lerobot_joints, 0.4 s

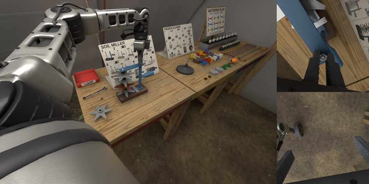R joints 106 15 72 109 71 98 52, 160 -553 1091, 0 0 -100, 0 -100 0, 110. L joints 110 55 -111 69 -78 90 133, 512 417 1023, 0 0 -100, 86 52 0, 12. Torso joints 419. Base. Head 42 43. Camera 101 56 1298, 54 50 -68, 68 -74 0
{"right_j1.pos": 105.6, "right_j2.pos": 14.9, "right_j3.pos": 72.0, "right_j4.pos": 109.4, "right_j5.pos": 71.0, "right_j6.pos": 97.6, "right_j7.pos": 52.0, "right_grip.pos": 100, "left_j1.pos": 109.8, "left_j2.pos": 55.4, "left_j3.pos": -111.1, "left_j4.pos": 69.3, "left_j5.pos": -78.1, "left_j6.pos": 89.8, "left_j7.pos": 132.8, "left_grip.pos": 11, "t1.pos": 419.0, "forward.pos": 0.0, "left.pos": 0.0, "turn_left.pos": 0.0, "pan.pos": 42.5, "tilt.pos": 42.8}

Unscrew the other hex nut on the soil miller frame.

{"right_j1.pos": 105.6, "right_j2.pos": 14.9, "right_j3.pos": 72.0, "right_j4.pos": 109.4, "right_j5.pos": 71.0, "right_j6.pos": 97.6, "right_j7.pos": 52.0, "right_grip.pos": 100, "left_j1.pos": 109.5, "left_j2.pos": 55.4, "left_j3.pos": -110.5, "left_j4.pos": 69.0, "left_j5.pos": -78.4, "left_j6.pos": 90.0, "left_j7.pos": 125.5, "left_grip.pos": 20, "t1.pos": 419.0, "forward.pos": 0.0, "left.pos": 0.0, "turn_left.pos": 0.0, "pan.pos": 42.4, "tilt.pos": 42.8}
